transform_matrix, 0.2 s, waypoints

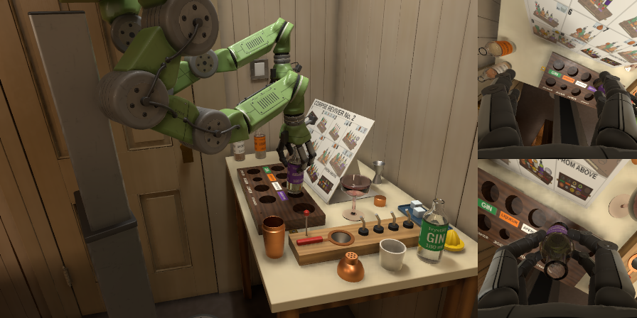R 448 -108 147, 16 13 -98, 13 -99 -11, 31, tips 18 -24 146, 18 23 145, -18 25 146, -18 -27 146. L 576 113 287, 0 0 -100, 0 -100 0, 126, tips 18 74 147, 18 -74 147, -18 -74 147, -18 74 147. Base. Camera -155 -800 529, 46 81 -36, 85 -52 -7
right matrix: 0.978 0.128 0.163 0.448 0.107 -0.986 0.132 -0.108 0.177 -0.112 -0.978 0.147; gripper: 0.031; thumb: 0.018 -0.024 0.146; index: 0.018 0.023 0.145; middle: -0.018 0.025 0.146; ring: -0.018 -0.027 0.146
left matrix: 1.000 0.001 -0.001 0.576 0.001 -1.000 0.000 0.113 -0.001 0.000 -1.000 0.287; gripper: 0.126; thumb: 0.018 0.074 0.147; index: 0.018 -0.074 0.147; middle: -0.018 -0.074 0.147; ring: -0.018 0.074 0.147
base: 0.000 0.000 0.000

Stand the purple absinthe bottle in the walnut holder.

right matrix: 0.978 0.127 0.163 0.448 0.106 -0.986 0.131 -0.109 0.178 -0.111 -0.978 0.146; gripper: 0.016; thumb: 0.018 -0.010 0.141; index: 0.019 0.003 0.138; middle: -0.017 0.002 0.138; ring: -0.017 -0.003 0.138
left matrix: 1.000 0.001 0.000 0.576 0.001 -1.000 0.000 0.113 0.000 0.000 -1.000 0.287
